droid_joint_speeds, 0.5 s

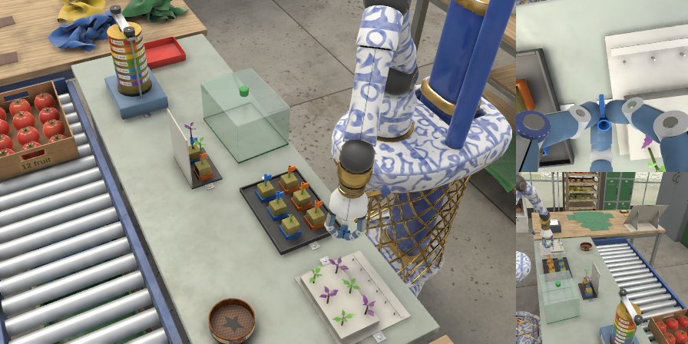R joints -29 27 13 121 -11 34 -2, 356 254 90, 0 0 -100, 62 79 1, 3, tips 0 -9 145, 10 6 146, -8 4 145. Torso joints 545. Base. Camera 909 907 1105, -32 -64 -70, -90 44 0

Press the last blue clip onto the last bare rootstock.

[0.50, -0.10, -0.01, -0.04, 0.08, 0.13, -0.57, 1.00, 0.000, 0.000, 0.000, 0.000, 0.000, 0.000, 0.001, 0.002, 0.000, 0.000, 0.000, 0.000, 0.000]
